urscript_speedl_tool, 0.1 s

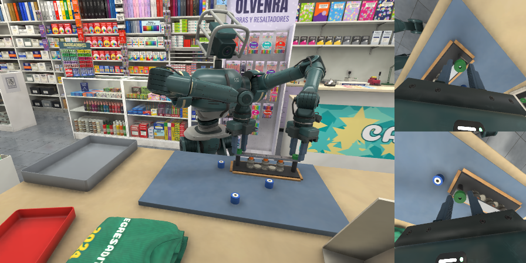R 169 351 742, 0 100 -1, 87 1 50, 35. L 381 352 697, 0 100 0, 28 0 -96, 36. Base. Camera 454, 0 35 94, 100 -1 0

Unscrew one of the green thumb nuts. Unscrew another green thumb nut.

speedl(in_tool([0.000, 0.000, 0.000, -0.01, 0.03, 2.09]), a=5) # right
rq_move(173) # right
speedl(in_tool([0.000, 0.000, 0.000, 0.03, 0.02, 2.09]), a=5) # left
rq_move(172) # left
set_base([0.000, 0.000, 0.00])
